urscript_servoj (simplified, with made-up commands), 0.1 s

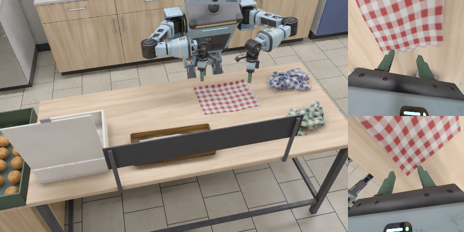R joints 126 40 -89 124 88 -91 20, 435 -140 108, 14 1 -99, 89 -44 12, 56. L joints 132 32 -96 102 93 -85 -46, 526 126 117, 13 0 -99, -89 43 -12, 56. Torso joints 363. Base. Camera 1966 -582 1386, -69 11 -71, 19 98 -3
right: servoj([2.1943, 0.6990, -1.5455, 2.1626, 1.5440, -1.5807, 0.3485])
right: rq_move(124)
left: servoj([2.2995, 0.5610, -1.6824, 1.7869, 1.6159, -1.4869, -0.7985])
left: rq_move(126)
set_torso([0.363])
set_base([0.000, 0.000, 0.0000])

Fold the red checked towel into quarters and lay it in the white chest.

right: servoj([2.1848, 0.6486, -1.5427, 2.1086, 1.5688, -1.5943, 0.4858])
left: servoj([2.2732, 0.4931, -1.6688, 1.6368, 1.6309, -1.4986, -1.0232])
